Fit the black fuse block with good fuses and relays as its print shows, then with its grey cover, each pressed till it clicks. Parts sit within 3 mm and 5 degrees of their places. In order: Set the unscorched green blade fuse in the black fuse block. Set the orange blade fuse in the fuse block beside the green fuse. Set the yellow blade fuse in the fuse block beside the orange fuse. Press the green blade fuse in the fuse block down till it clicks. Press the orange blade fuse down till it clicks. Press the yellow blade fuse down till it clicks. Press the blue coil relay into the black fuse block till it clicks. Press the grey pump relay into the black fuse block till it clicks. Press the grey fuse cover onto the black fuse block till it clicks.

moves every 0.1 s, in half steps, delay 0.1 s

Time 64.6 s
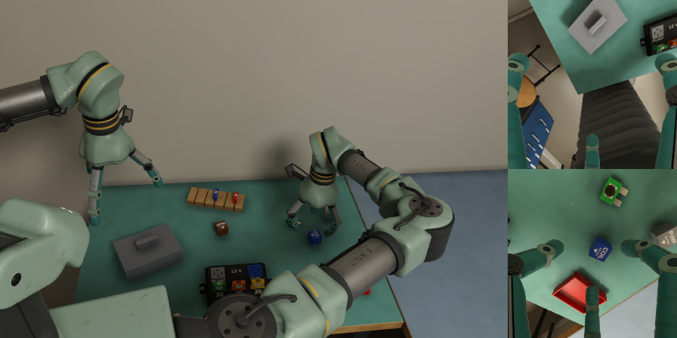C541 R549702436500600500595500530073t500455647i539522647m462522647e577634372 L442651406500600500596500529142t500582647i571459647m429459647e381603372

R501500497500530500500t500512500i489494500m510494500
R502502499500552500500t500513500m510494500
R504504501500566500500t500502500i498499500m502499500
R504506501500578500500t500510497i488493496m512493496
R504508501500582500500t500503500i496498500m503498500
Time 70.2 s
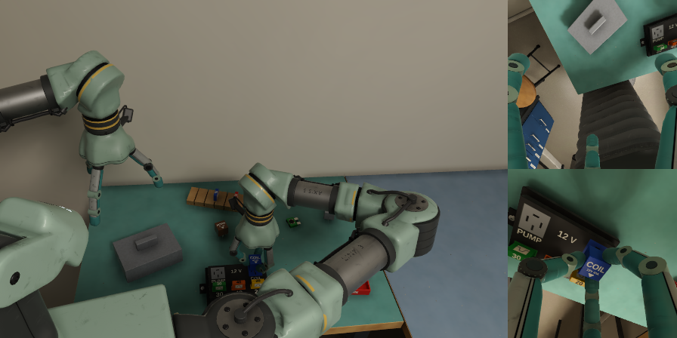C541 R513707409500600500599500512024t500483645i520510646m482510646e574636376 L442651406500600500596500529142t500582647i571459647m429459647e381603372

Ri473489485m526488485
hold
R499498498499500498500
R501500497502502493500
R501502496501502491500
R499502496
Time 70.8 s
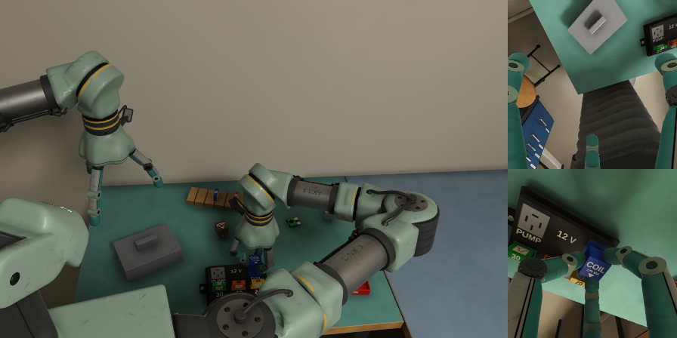C541 R513707409501600500599499512024t500483645i520511646m482510647e574636376 L442651406500600500596500529142t500582647i571459647m429459647e381603372

R499504496
R499508498
R499512496
R499510498t500515492m527489484
R499510496
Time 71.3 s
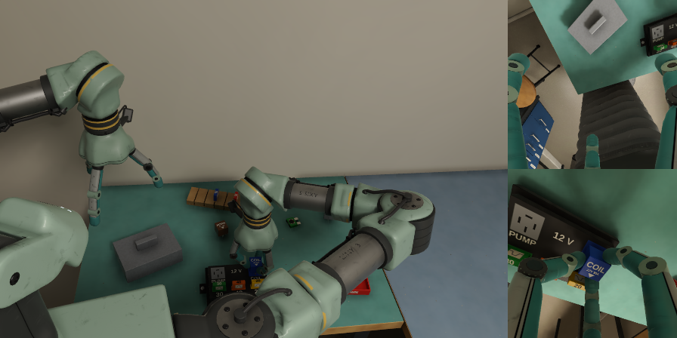C541 R513709409504600501599496511024t500483645i520511646m482510646e573637377 L442651406500600500596500529142t500582647i571459647m429459647e381603372

R499510498m526489485
hold
R499508498
hold
hold
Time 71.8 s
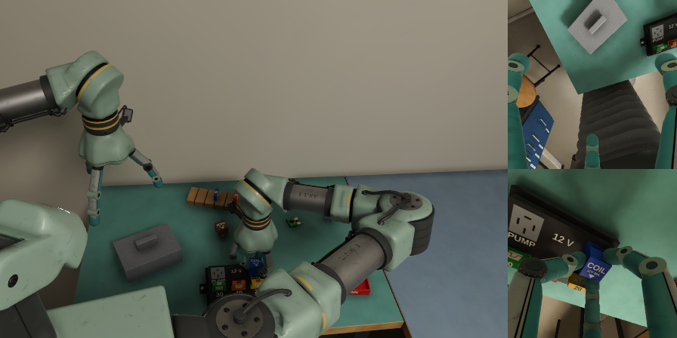C541 R513710409504600501599496511024t500484645i520511646m482510646e573637378 L442651406500600500596500529142t500582647i571459647m429459647e382603372

R499510496
R499512496
R499514498
R499514498
R499512498t500513494i473489485m526489486
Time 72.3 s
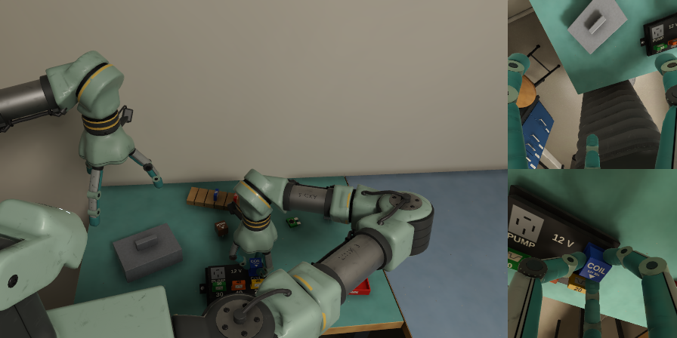C541 R513710409504600501599496511024t500484645i520511646m482510646e573638378 L442651406500600500596500529142t500582647i571459647m429459647e382603372

R499510496t500515492i476486486m525486485
R501508497
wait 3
R499512496t500524486i466482476m534481475
R499518496t500530480i460478467m540478466
R499524496t500530479i459478466m540478465
R501530497m540477465
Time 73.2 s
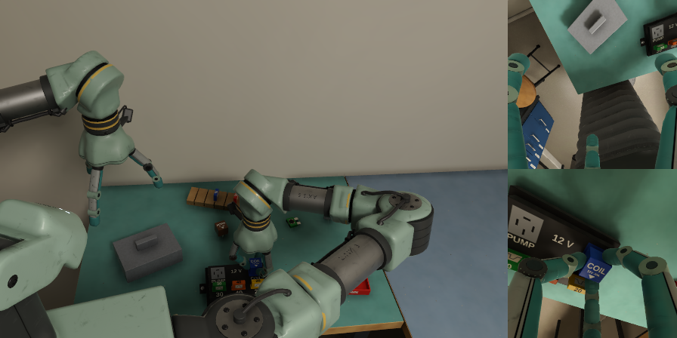C541 R513711409504600501599496511023t500484644i519510646m482509645e573638378 L442651406500600500596500529142t500582647i571459647m429459647e382603372

R501530497
R501526497
R501508497
R501496497
R501494497
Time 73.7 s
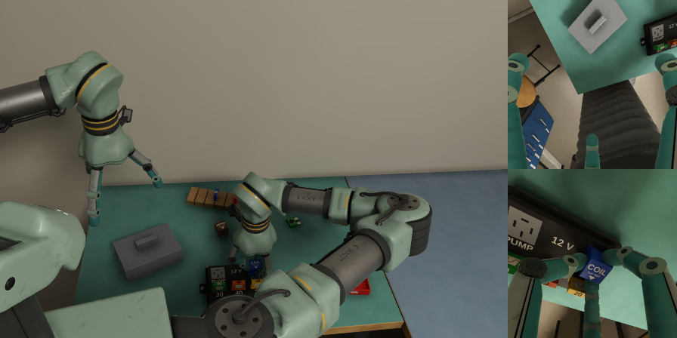C541 R513712409504600501599496511022t500485644i519511645m482509645e572638378 L442651406500600500596500529142t500582647i571459647m429459647e382603372

hold
hold
hold
hold
Rt500523486i468482477m533482476
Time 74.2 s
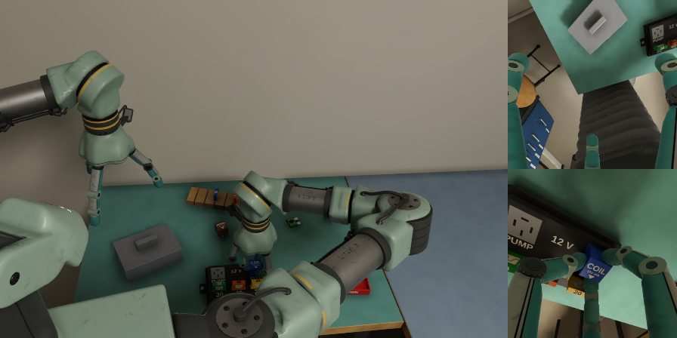C541 R513712409504600501599496511022t500484644i519510645m482509645e573638378 L442651406500600500596500529142t500582647i571459647m429459647e381602372

Rt500508496i488493494m513493494
Rt500499500i500501500m499500500
Rt500499500i501501500m499501500
Rt500498500i502502500m498501500
Rt500497500i502502500m498502500
Rt500491501i505504500m494504500
Rt500491501m495504500
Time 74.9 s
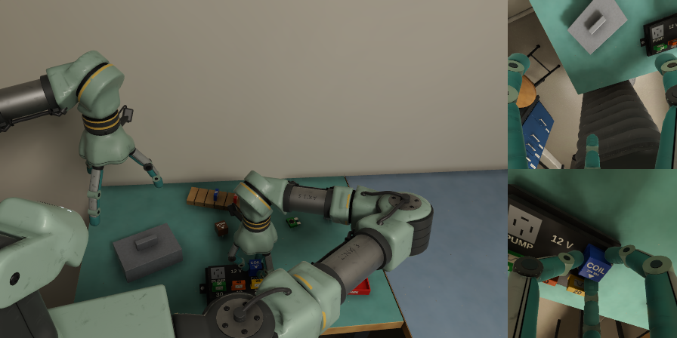C541 R513712409504600501599496511032t500479645i523512646m479511646e573638378 L442651406500600500596500529142t500582647i571459647m429459647e381602372

Ri502502500
Rt500497501i500501501m497503501
R499492496
R499474496m497502501
R503452501502506499500
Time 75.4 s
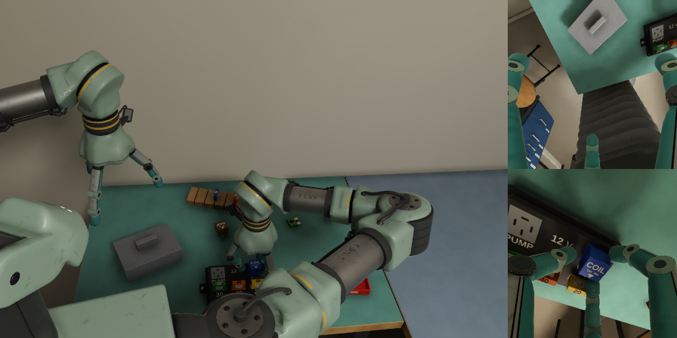C541 R513711409504600500599496511044t500471646i526515647m475515646e573638378 L442651406500600500596500529142t500582647i571459647m429459647e381603372

R524444524502526499500m499500500
R551448549503552501500m500499500
R575468571501574502500
R586484582503586501500
R590496587503592501500m501500500
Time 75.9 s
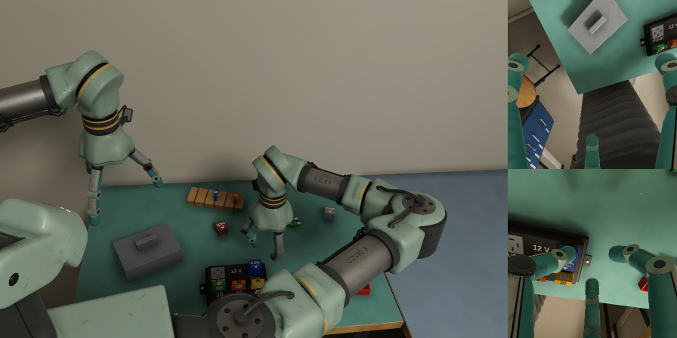C541 R523701419503600500597497477044t500470647i526515647m473515647e576635374 L442651406500600500596500529142t500582647i571459647m429459647e381602372

R590500587503592501500
R590504587503592501500
R590508587503592501500
R590512587503592501500
R588514586503592501500
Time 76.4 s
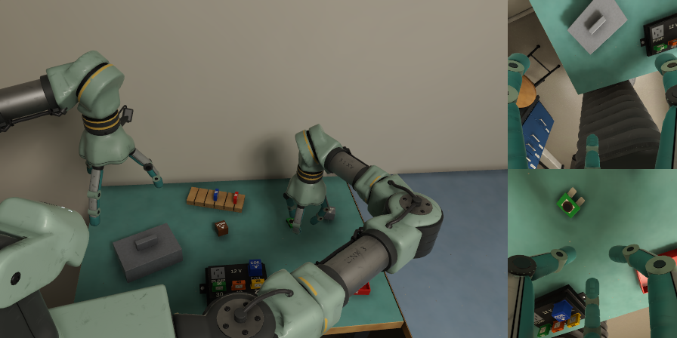C541 R544703440501600499556499417044t500470647i526515647m474515647e575636375 L442651406500600500596500529142t500582647i571459647m429459647e381603372

R586518582502588499500
R579518578502582499500
R566516563502566499500
R548512548501550497500
R527504525501530497500
